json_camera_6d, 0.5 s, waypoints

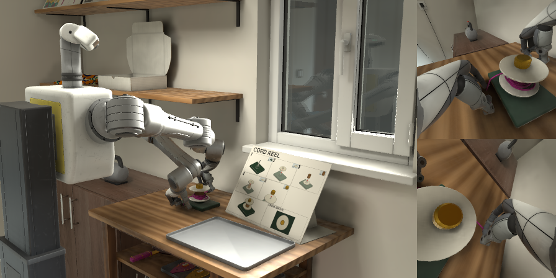R 4 237 2166, 28 94 22, -64 1 77, 0, tips 19 47 123, 21 58 125, 7 48 68, -11 47 60. L -102 286 2032, 34 80 49, 65 18 -74, 10, tips 17 -32 122, 18 -70 123, 7 -47 79, -11 -44 71. Base. Camera 673, -1 -98 -19
{"right": {"position": [0.004, 0.237, 2.166], "rotation": [-0.714, 0.354, -0.604, -0.643, 0.010, 0.765], "gripper": 0.000, "thumb": [0.019, 0.047, 0.123], "index": [0.021, 0.058, 0.125], "middle": [0.007, 0.048, 0.068], "ring": [-0.011, 0.047, 0.060]}, "left": {"position": [-0.102, 0.286, 2.032], "rotation": [0.681, -0.571, 0.458, 0.649, 0.182, -0.739], "gripper": 0.010, "thumb": [0.017, -0.032, 0.122], "index": [0.018, -0.070, 0.123], "middle": [0.007, -0.047, 0.079], "ring": [-0.011, -0.044, 0.071]}, "base": [0.000, 0.000, 0.000]}

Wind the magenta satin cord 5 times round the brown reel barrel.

{"right": {"position": [0.004, 0.237, 2.165], "rotation": [-0.714, 0.354, -0.604, -0.643, 0.009, 0.766], "gripper": 0.000, "thumb": [0.021, 0.060, 0.116], "index": [0.022, 0.044, 0.117], "middle": [0.007, 0.048, 0.068], "ring": [-0.011, 0.047, 0.060]}, "left": {"position": [-0.103, 0.284, 2.038], "rotation": [0.507, -0.639, 0.578, 0.814, 0.136, -0.564], "gripper": 0.006, "thumb": [0.017, -0.035, 0.122], "index": [0.018, -0.067, 0.123], "middle": [0.007, -0.047, 0.081], "ring": [-0.011, -0.043, 0.072]}, "base": [0.000, 0.000, 0.000]}
